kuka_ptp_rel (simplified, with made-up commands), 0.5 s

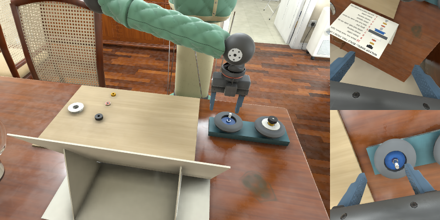R joints 82 21 -95 89 -98 82 -106, 815 41 105, 1 0 -100, 11 99 0, 73. L joints 94 31 -69 83 88 -86 53, 934 77 513, 30 -33 -90, 5 94 -33, 110. Torso joints 682. Camera 1414 -125 578, -77 -5 -64, -7 100 1

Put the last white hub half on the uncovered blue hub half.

R: PTP_REL {A1 0.37, A2 11.00, A3 0.14, A4 7.14, A5 -0.04, A6 -0.16, A7 -3.90}
R: GRIP(73.5)
L: PTP_REL {A1 -0.04, A2 0.06, A3 0.02, A4 -0.03, A5 0.03, A6 0.03, A7 -0.08}
